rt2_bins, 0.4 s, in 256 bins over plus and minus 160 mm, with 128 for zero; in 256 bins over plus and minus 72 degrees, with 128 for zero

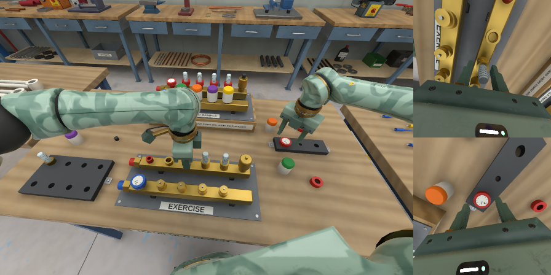R 430 -404 940, 0 0 -100, -87 -50 0, 58. L 407 -22 962, 2 2 -100, 97 -23 1, 39. Base. Head -14 50. Camera 137 -18 1380, 62 -15 -77, -24 -97 0

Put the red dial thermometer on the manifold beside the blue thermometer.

0 128 128 128 128 128 128 122 128 129 128 126 128 218 165 128 128 128 128 128
